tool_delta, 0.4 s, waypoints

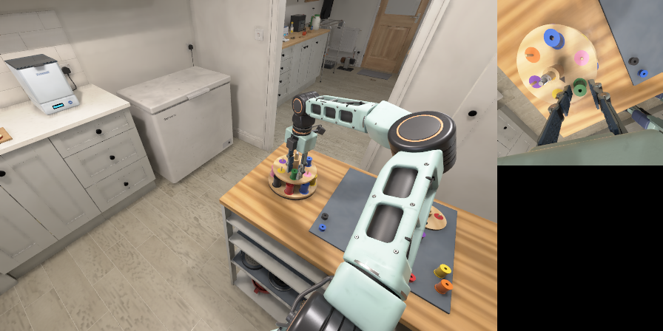R 181 576 637, 1 100 0, 59 -1 -80, 41. Base. Camera 1581, 0 65 76, 100 0 0

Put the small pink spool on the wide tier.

R501508475500500500500 B500500500
